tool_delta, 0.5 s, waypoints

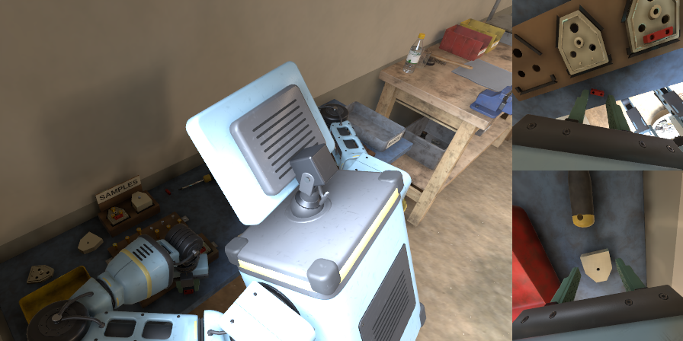R 10 931 1072, 0 100 0, -66 0 75, 64. L -121 939 518, 0 100 0, 99 0 17, 32. Base. Camera 973, 5 68 73, 100 -7 0

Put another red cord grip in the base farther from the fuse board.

L501499519500500502500
